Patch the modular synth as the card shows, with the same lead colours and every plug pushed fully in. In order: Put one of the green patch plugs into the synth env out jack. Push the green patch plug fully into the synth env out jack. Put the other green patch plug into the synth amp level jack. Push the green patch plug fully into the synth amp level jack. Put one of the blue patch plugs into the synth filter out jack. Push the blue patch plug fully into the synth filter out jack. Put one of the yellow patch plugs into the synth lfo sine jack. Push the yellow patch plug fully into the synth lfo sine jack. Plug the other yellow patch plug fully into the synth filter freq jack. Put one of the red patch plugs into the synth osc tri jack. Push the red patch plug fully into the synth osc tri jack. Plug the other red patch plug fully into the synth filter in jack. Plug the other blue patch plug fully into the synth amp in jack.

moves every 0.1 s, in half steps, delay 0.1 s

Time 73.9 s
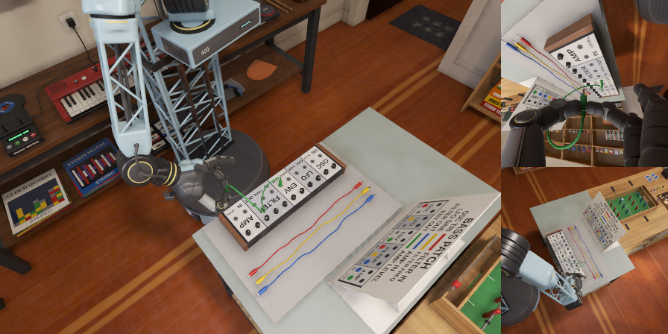C555 R475701361568573513483498598004t500484658i530594676m500511660r470594676e438554409

R508592494
R503578497
R502558499
R502542501
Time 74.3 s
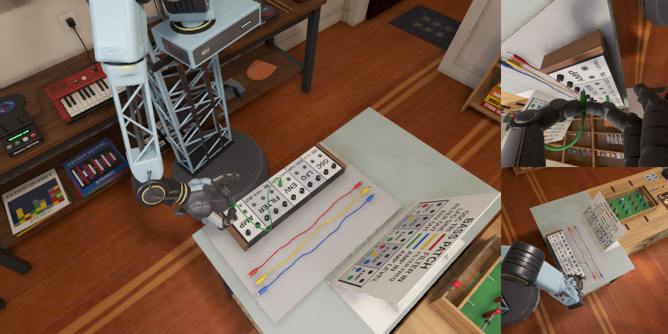C555 R476719360568572513483498599004t500484658i530594676m500511660r470594676e437567401

R499528502
R502518501
R500508500
hold
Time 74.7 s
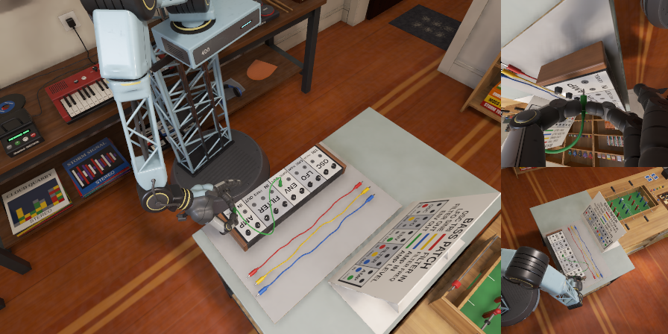C555 R477725360568573513483498599004t500484658i530594676m500511660r470594676e437570399

hold
hold
R499506502
R497512503502498501500
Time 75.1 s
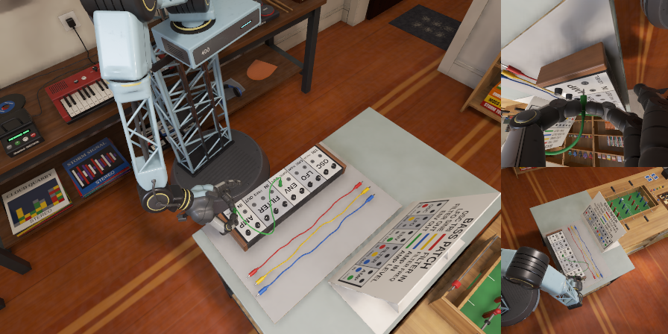C555 R476725360568573513483499599004t500484658i530594676m500511660r470594676e437570399

R497514503
R498510499
R500508500
R500508500
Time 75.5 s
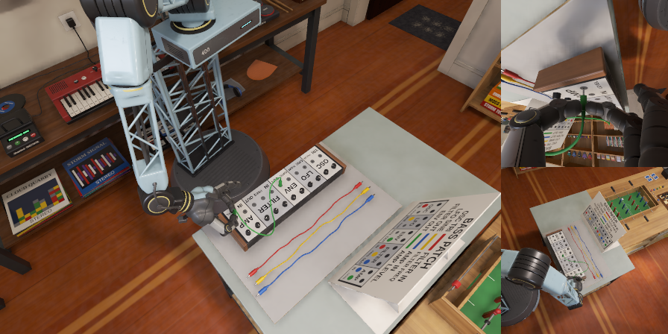C555 R476727360567573514482498598004t500484658i530594676m500511660r470594676e437572398

R499512502
R499514502
hold
hold
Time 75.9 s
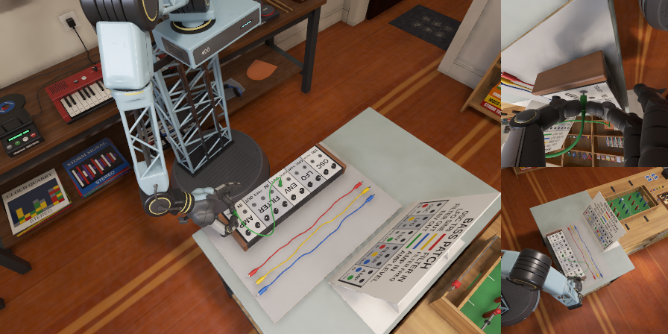C555 R476729360567573514482498598004t500484658i530594676m500511660r470594676e437574397

hold
Rt500514492m500478486
Rt500505498m500492496
Rt500499500m500499500
R500502500m500501500
Rt500499500
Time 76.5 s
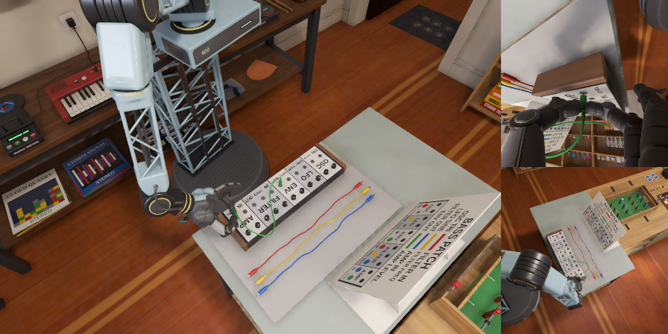C555 R476729360567573514482498598006t500483658i530594676m500512661r470594676e437574397

Rt500499500m500501500
Rt500497500m500502500
Rt500495499i500510495m500506499r500510495
Ri500517491r500519489
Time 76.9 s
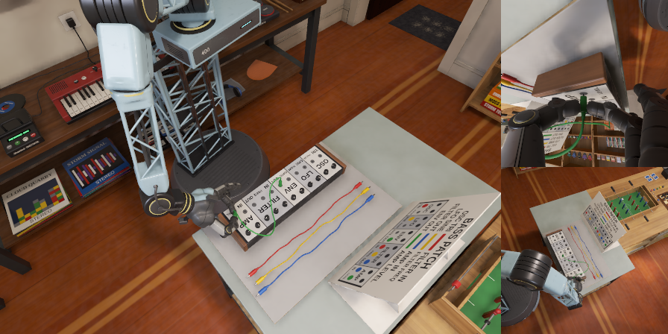C555 R476730360567573514483498598010t500481658i530595676m500514661r470595676e437574397

Rt500499500i500517491m500503500r500520488
Ri500516489r500519487
R503498503498502499500i500514490r500513491
R505498504496504501500t500501500i500511491r500508494
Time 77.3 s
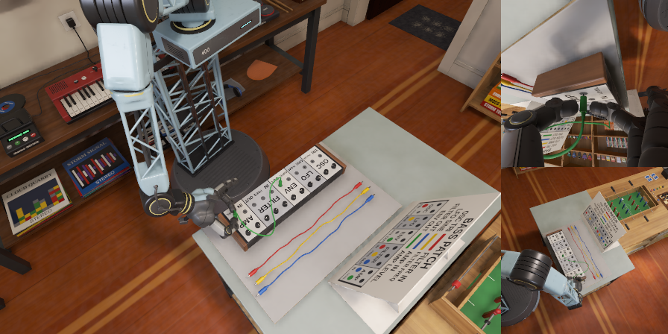C555 R476730360567573514483498598017t500479658i530615664m500518660r470618662e437574397

R507498506t500501500r500504497
R505500504498502501500
Ri500505496
Ri500505496r500501499
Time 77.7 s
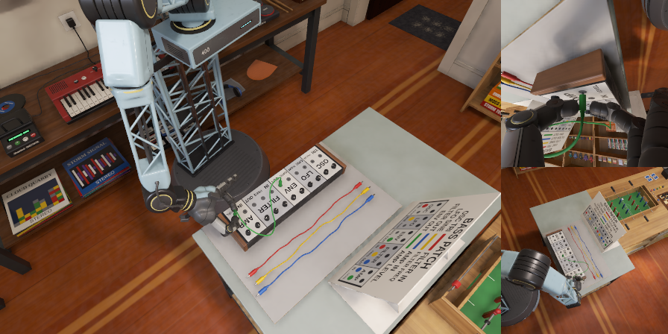C555 R477730361567573511485500599016t500479658i530620661m500518660r470624658e437573398

hold
hold
Rt500502501m500498500
Rt500505500i500501499m500495500
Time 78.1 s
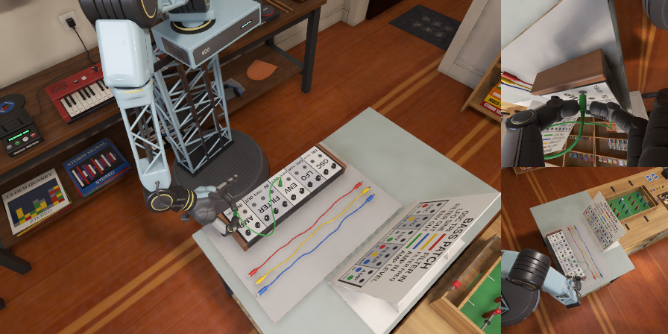C555 R477730361567573511485500599015t500480658i530624658m500518660r470623658e437573398

Rt500499500m500495500
Rt500499500m500495500
Rm500495500
Rm500494500
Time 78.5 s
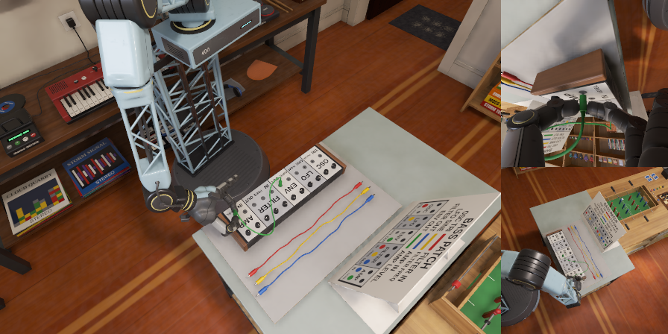C555 R477730361567573511485500599010t500480658i530623659m500513661r470623658e437573398

Rt500504498i500501499m500495497r500501499
Rt500511494i500498502m500486490r500498502
Rt500517490i500495505m500478483r500494505
Rt500518490i500492507m500475482r500491507
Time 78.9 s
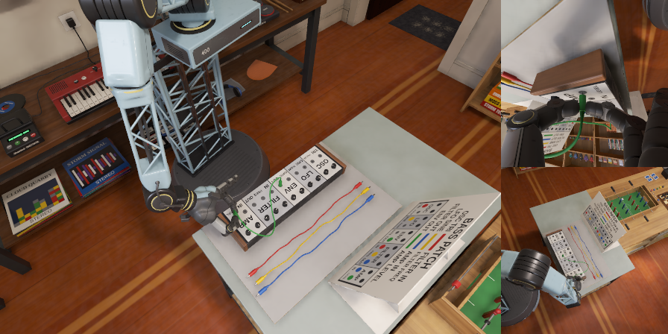C555 R477730361567573511485500599005t500482657i530620661m500510659r470620661e437573398

Rt500518490i500491507m500474482r500491507
Ri500492506r500494504
Ri500493505r500497502
R499502502i500495503
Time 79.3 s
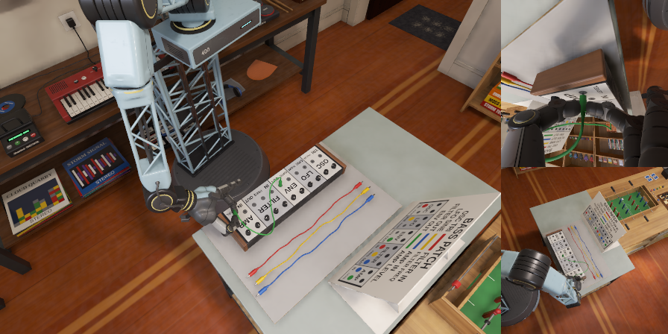C555 R477730361567573511485500599005t500483657i530610669m500511659r470607671e437573398

R499508502e490506497
R499512502i500497502
R499514502i500495503r500502498
R499516502
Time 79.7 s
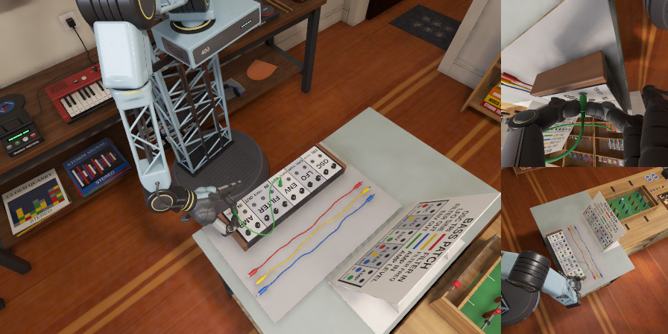C555 R477731361567573510485500599005t500483657i530606671m500511659r470605672e436573397

R499520502
R499518502
R499518502i500498501
R499520502
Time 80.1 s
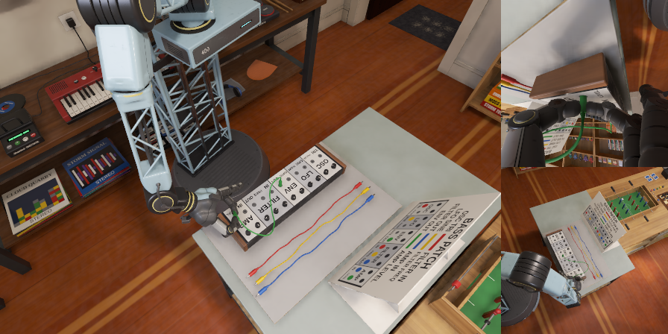C555 R477732361567573510484500599005t500483656i530602673m500511659r470602674e436575397

R498518501
R498510501
R498504501i500498501
R499502502
hold
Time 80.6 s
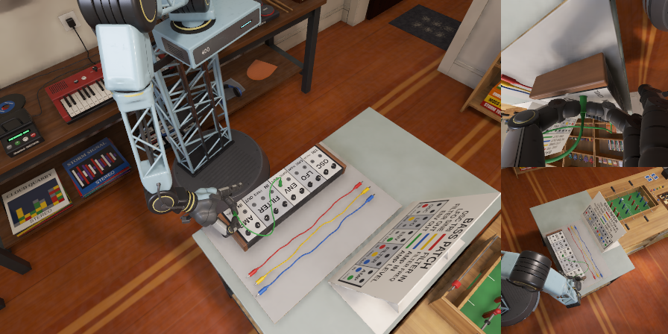C555 R477732361567574511485500599005t500483656i530600674m500511659r470602674e436574397

R499504502
hold
Rt500513493i500499500m500479487r500505497
Rt500504498m500492496r500502499
Rt500499500i500501500m500499500r500501500
Rm500500501
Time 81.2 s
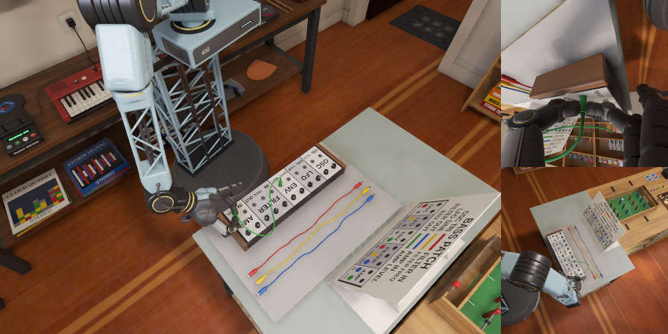C555 R477732361567573511485500599006t500482657i530599675m500511659r470603673e436574397

Rm500501500
Rt500500499r500498501
Rt500497500i500504497m500504499r500503499
Rt500495501i500510494m500508500r500510493
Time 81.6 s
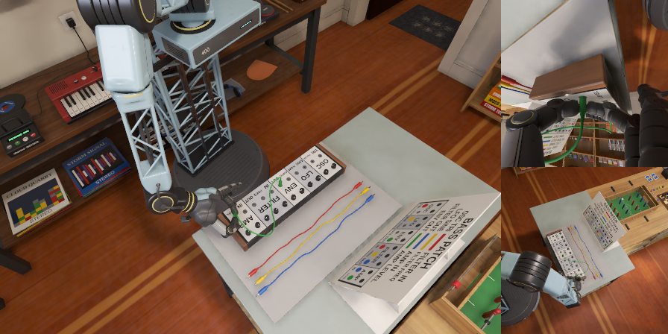C555 R477732361567573511485500599009t500480657i530600675m500513660r470602674e436575397

Rt500495501i500512492r500516489
Ri500513491m500504501r500511492
Rt500500501i500511492
R500498500t500502500i500512491r500510492
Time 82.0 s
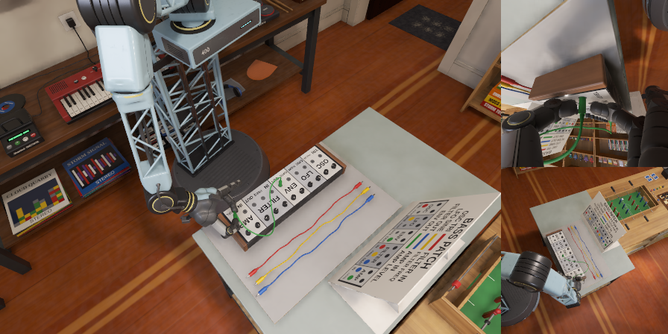C555 R477732361567573511485500599021t500475657i530614666m500520660r470615665e436575397

Rt500503500i500508493
R500498500t500502500r500507494
R500498500i500504496
hold
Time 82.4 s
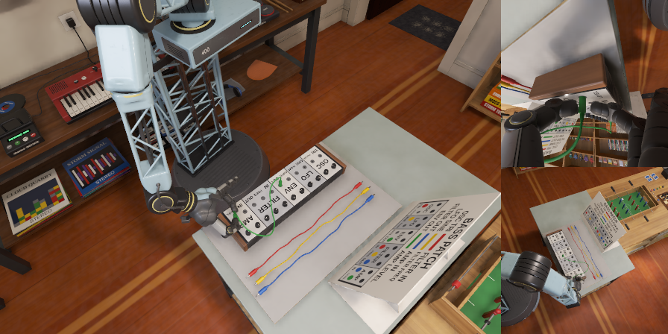C555 R477732361567573511485500599019t500478657i530621661m500520660r470624658e436574397

R498494499
R492480498i500503497
R484460497
R480436498
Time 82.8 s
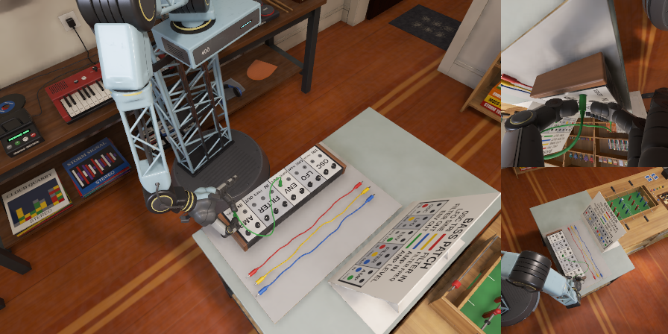C555 R476729360567573510485500599019t500478658i530621661m500520660r470625657e436571399

R481420501500502500500i500503497
R487404502500510500500
R492400506500520500500i500503497e494412557
R496402507502528501500i500503497e489410564
